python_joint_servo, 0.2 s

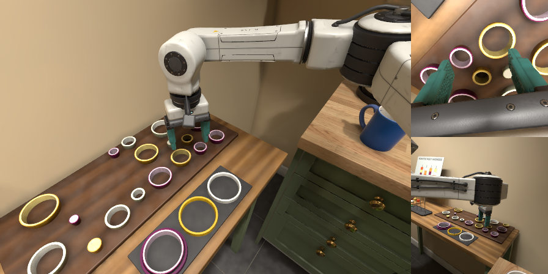R joints 53 92 -97 87 -88 83 -126, 839 -66 68, -1 0 -100, 34 94 0, 78. Torso joints 374. Base. Camera 507 143 450, 56 -45 -69, -63 -78 0
arm.servo_j([0.919, 1.601, -1.697, 1.519, -1.529, 1.450, -2.197])
arm.gripper.move(0.078)
torso.move(0.374)
base.move(0.000, 0.000, 0.000)

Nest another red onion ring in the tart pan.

arm.servo_j([0.899, 1.592, -1.697, 1.345, -1.522, 1.454, -2.351])
